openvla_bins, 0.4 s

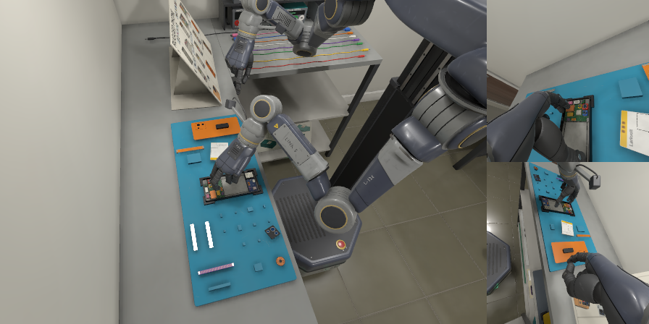R 3 -295 926, 5 43 90, -50 79 -35, 0, tips 33 78 94, 28 109 121, 5 40 64, -10 37 59, -22 38 55. L -45 39 781, -6 57 82, 71 -56 44, 80, tips 15 1 125, 23 -94 126, 6 -95 125, -10 -41 65, -22 -39 59. Base. Camera 1518, 5 -57 -82

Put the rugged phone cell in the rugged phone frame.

127 124 130 127 128 129 0 128 128 128 128 128 128 128 128 128 128 128 128 128 128 128 121 106 145 131 98 88 213 128 128 128 128 128 128 128 128 128 128 128 128 128 128 128 128 128 128
